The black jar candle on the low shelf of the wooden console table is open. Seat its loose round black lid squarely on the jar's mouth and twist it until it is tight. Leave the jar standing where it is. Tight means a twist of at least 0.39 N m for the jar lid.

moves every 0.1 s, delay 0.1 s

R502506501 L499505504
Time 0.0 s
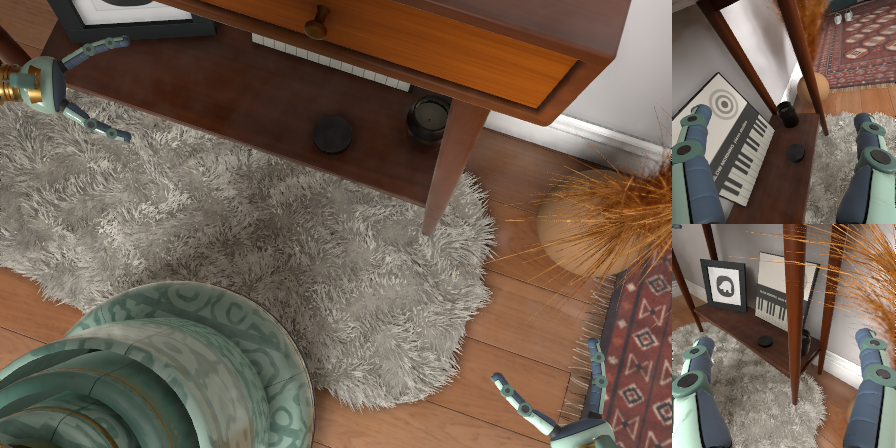C578 R549652249469516594594491533083t500450596i500549597e527601197 L441653321598520502494539408083t500550596i500451597e361622286

R501512499 L501506503
R502515499e497498487 L500512502e478496490
R502520500e499502488 L499519502e476500494
R502525501e500507490 L498527504499499500500e477506495
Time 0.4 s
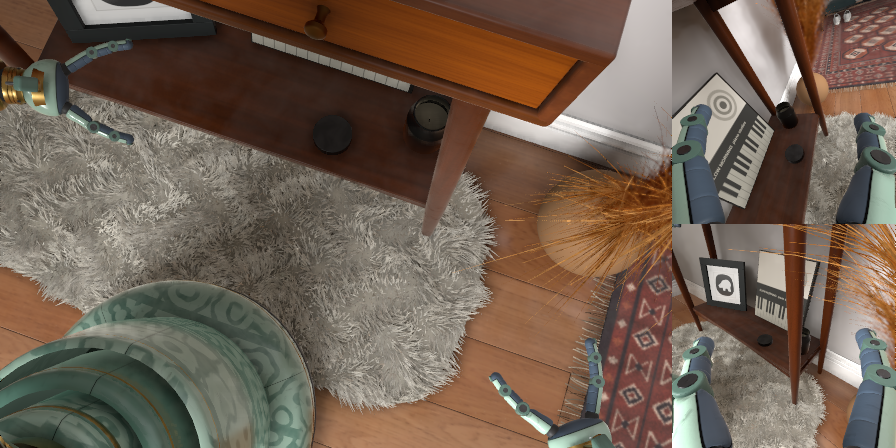C578 R549656248469516594594492533083t500450596i500549597e527603198 L442655320598519501493540409083t500550596i500451597e361623287

R502530501499500501500e499512492 L498531504e479509494
R502532501e499514493 L499531504e480511494
R502529500e500511492 L500527503e479510493
R502526500e500509491 L500524503e479510493
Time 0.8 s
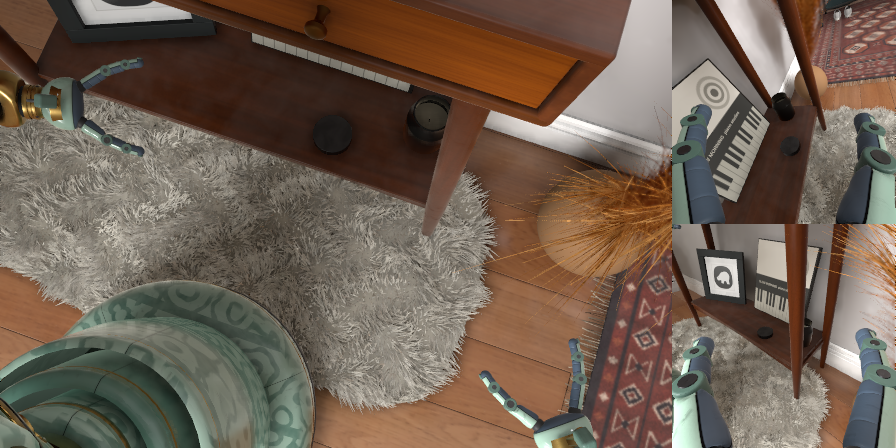C578 R549665249469516594594493533083t500450596i500549597e528612199 L442665320598519502494540408083t500550596i500451597e360630289

R502525501e500509491 L500524503e479509493
R502525501e500509492 L500525502499500500500e480509494
R502525501e500509492 L500524502e481509493
R502525500e500509493 L500523503e481509493
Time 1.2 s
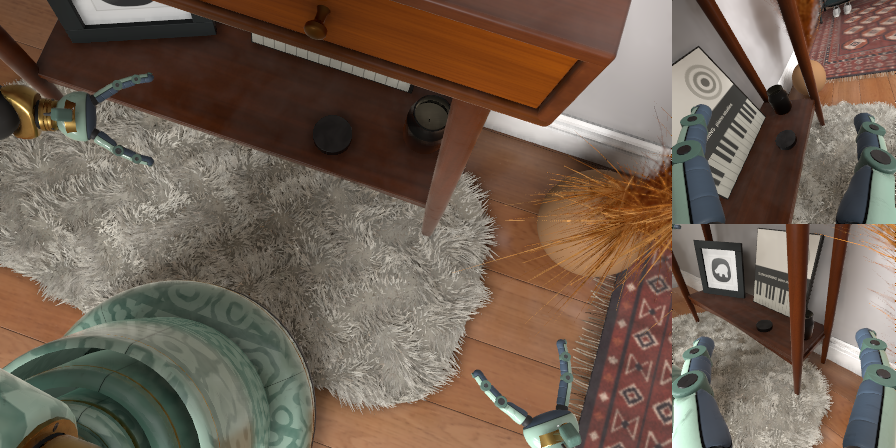C578 R549675248469516594594493533083t500450596i500549597e529620200 L442675320598519501494539408083t500550596i500451597e359638291

R502524500e500508493 L500523503e481509494
R502525501e501509493 L500524502e481509495
R501526501e501510494 L500524502e481509495
R502526501e501510494 L500524503e482509496
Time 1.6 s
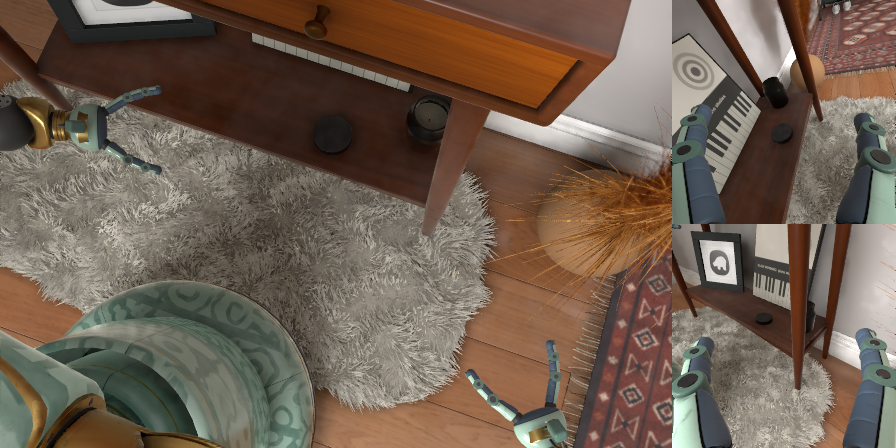C578 R549683248469516594594493533083t500450596i500549597e529627201 L442683320598519501494539408083t500550596i500451597e358645293

R502522501e502507494 L500521503501500500500e481507497
R502516501501499500500e503500494 L500514503e481503497
Le482495495
hold
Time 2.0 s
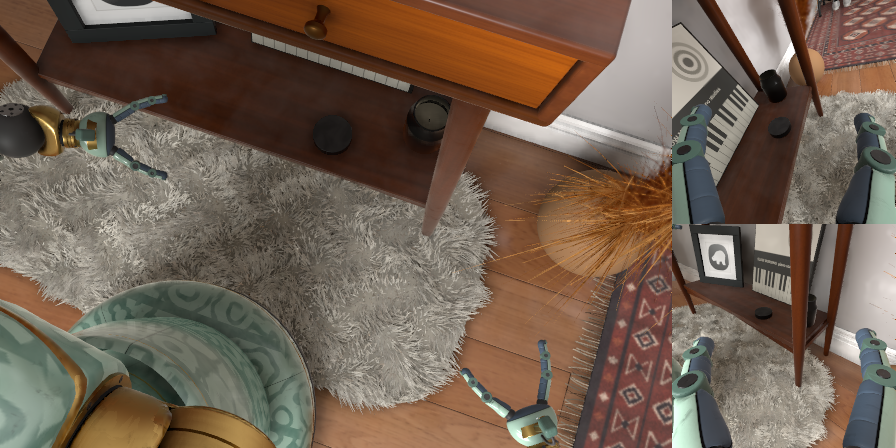C578 R549690248468515594594492533083t500450596i500549597e531634202 L442690320598519501493540409083t500550596i500451597e356652296

hold
hold
hold
hold
R502506501500500499500
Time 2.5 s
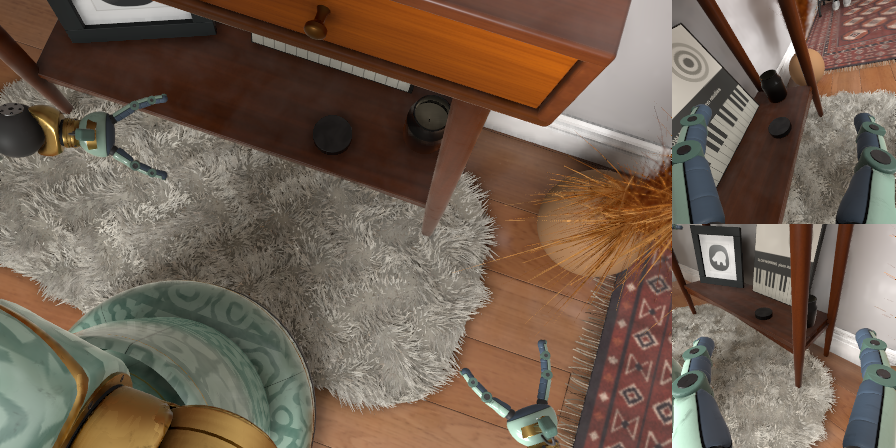C578 R549690249468515594594492533083t500450596i500549597e531634202 L442690320598519501493540409083t500550596i500451597e356652296

R502508502500501496500
R502512502501502493500
R502515503501503490500
R502518504501504486500e495498491
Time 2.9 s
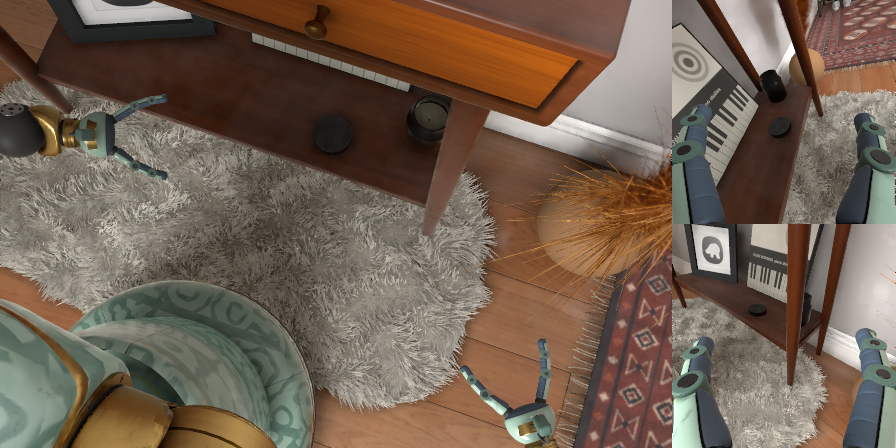C578 R549692249472517594594485531083t500450596i500549597e530635202 L442690320598519501493540409083t500550596i500451597e356652296

R502521505501504481500e496500492
R502525507501504478500e492503491
R502528508500504476500e491506491
R501530509499504473500e489508491
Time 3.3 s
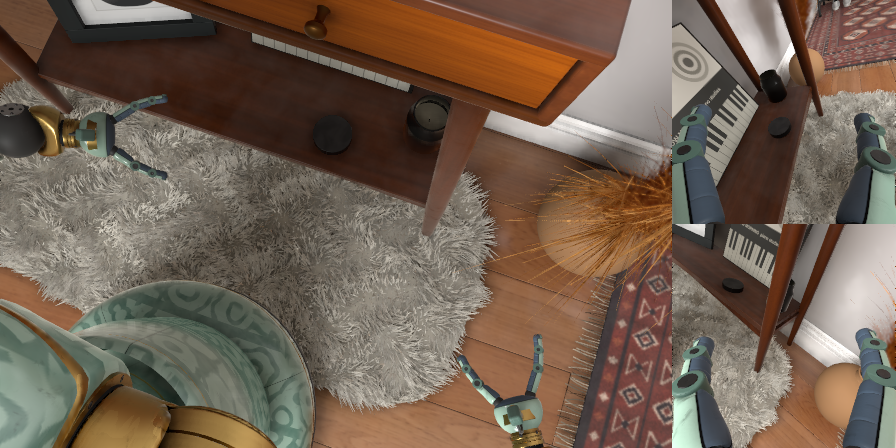C578 R550699251482521596589461526083t500450596i500549597e528638202 L442690320598519501493540409083t500550596i500451597e356652296

R499533511497503470500e488509492
R497536514495502468500e488511494
R494538517493501467500e487512495
R491539519491499467500e486514496
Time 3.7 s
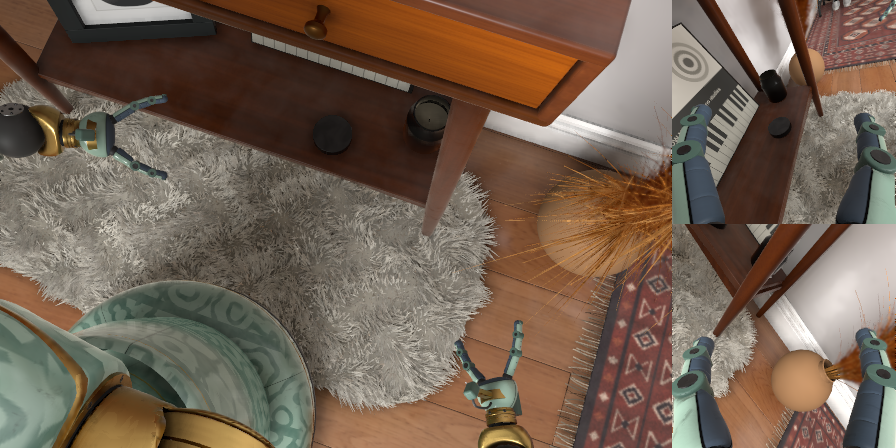C578 R549711256498531595565428525083t500450596i500549597e524646203 L442690320598519501493540409083t500550596i500451597e356652296

R488539522489496467500e485515498
R484540526488493467500e485516501
R480539529486489467500e485516503
R476538532485486468500e484515505
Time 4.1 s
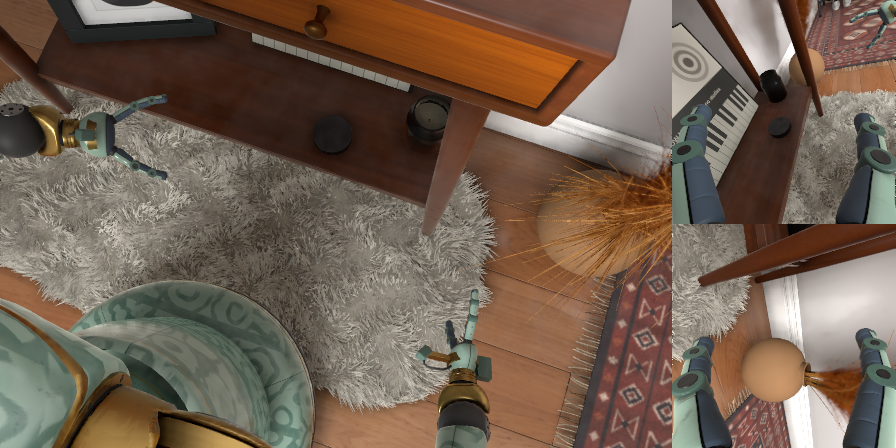C578 R543729267513545588516411543083t500450596i500549597e518656209 L442690320598519501493540409083t500550596i500451597e356652296

R472535535484483469500e484515507
R469532538484480471500e484514508
R466529541484477472500e484513510
R463525542485475474500e484512511
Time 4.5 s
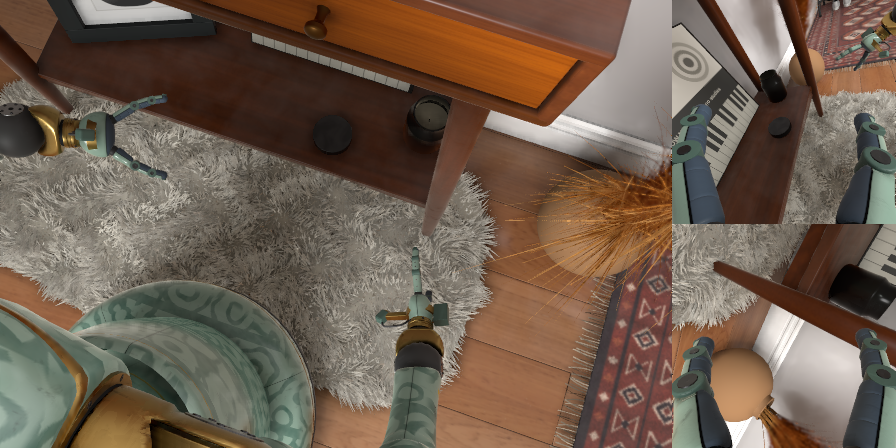C578 R530741283514559579464429560083t500450596i500549597e512665220 L442690320598519501493540409083t500550596i500451597e356652296

R461520543486472476500
R460516543487470477500
R460512541489469479500e485508509
R460508539491468481500e485507507
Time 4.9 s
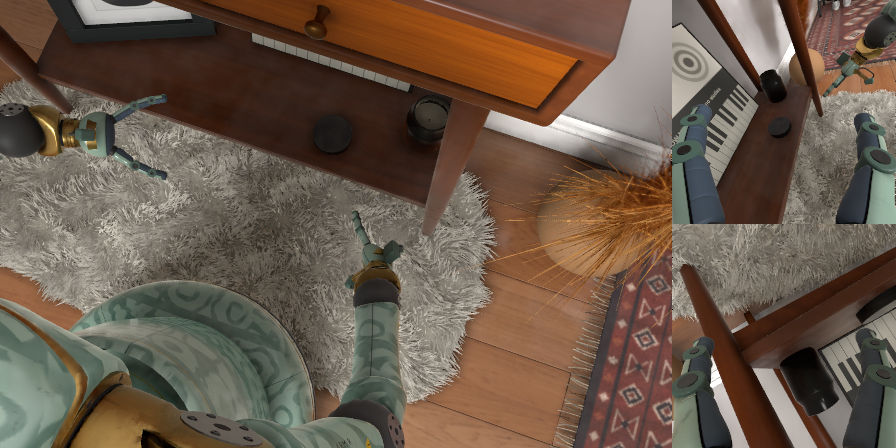C578 R514747301507572570420462546083t500450596i500549597e506671234 L442690320598519501493540409083t500550596i500451597e356652296

R461505537492468483500e486506505
R464503534493469484500e487505504
R469502529494471486500e488504502
R473502525495473487500e490503499
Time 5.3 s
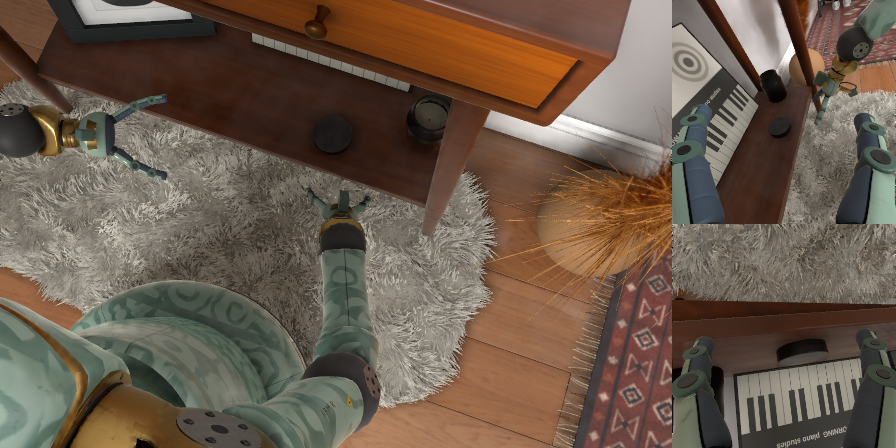C578 R499746314497578562402487512083t500450596i500549597e500673246 L441690320598519501493540409083t500550596i500451597e356652296

R477502522496476489500e492503497
R482504517496479491500e495503494
R487506513496483492500e498503491
R491508509496487494500e500503489
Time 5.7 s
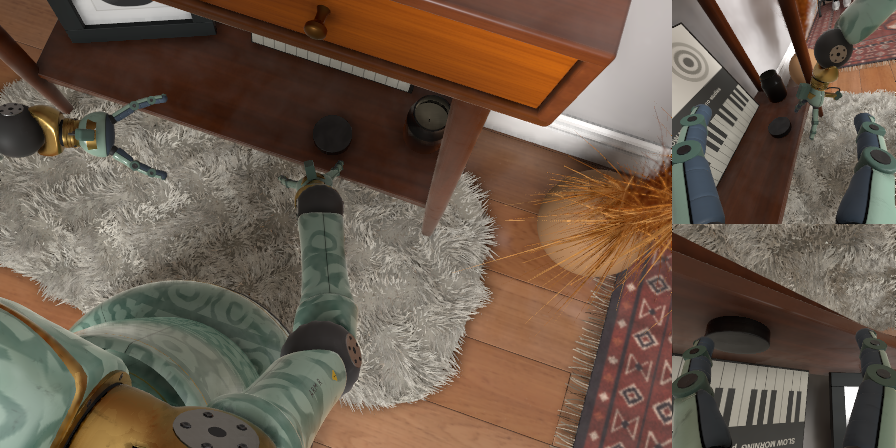C578 R488742325489583555404505474083t500450596i500549597e495672254 L441690320598519501493540409083t500550596i500451597e356652296

R495510505497491496500e502503485
R500511502
hold
R504513499497500500500
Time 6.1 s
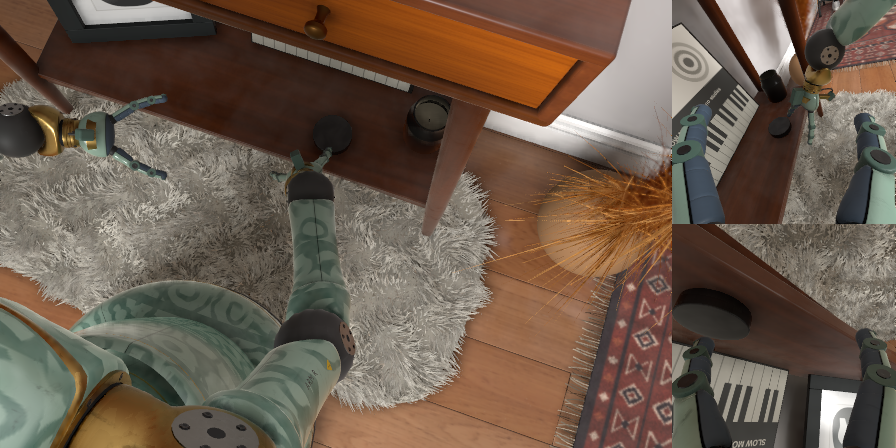C578 R484740327488584553408510463083t500450596i500549597e494672257 L441690320598519501493540409083t500550596i500451597e356652296

hold
hold
Rt500501501i500499500
Rt500512505i500492503
Rt500534507i500477507
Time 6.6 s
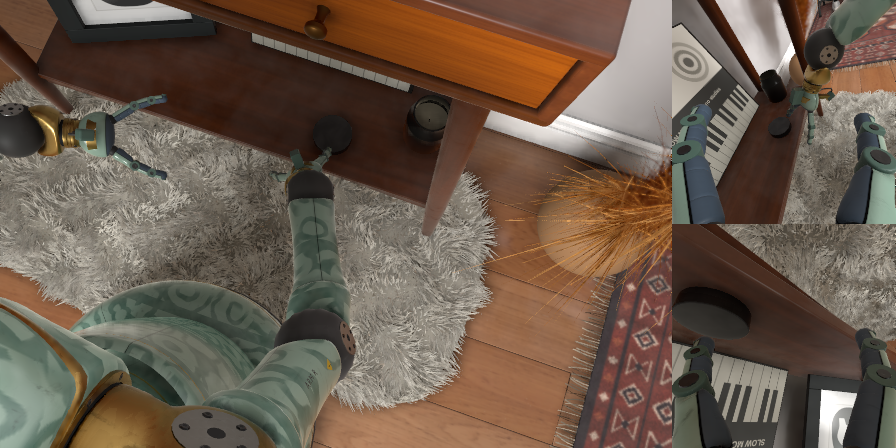C578 R484740327488584553408510463083t500451597i500548597e494672257 L441690320598519501493540409083t500550596i500451597e356652296

Rt500554500i500469506
Rt500563485i500469504
Ri500474500
hold
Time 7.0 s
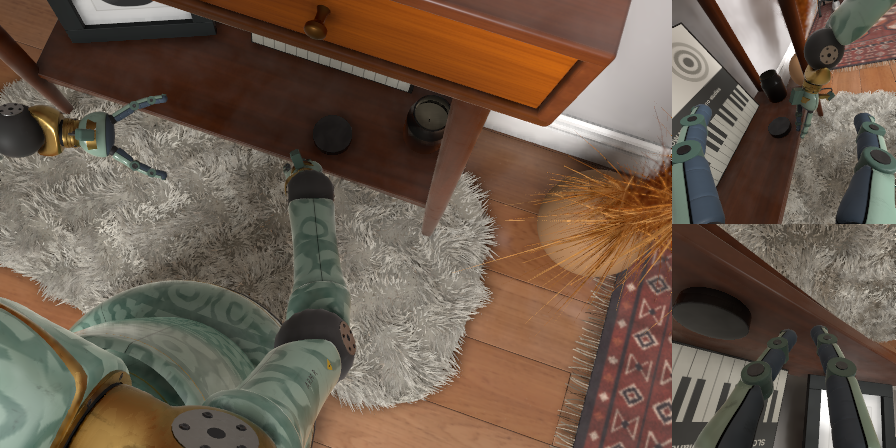C578 R484740327488584553408510463009t500503600i500522604e494672257 L441690320598519501493540409083t500550596i500451597e356652296

Rt500511493
Rt500509494
R506514499498502500500t500508493i500486499
R511514500499509500500
R515514501500515501500t500508492
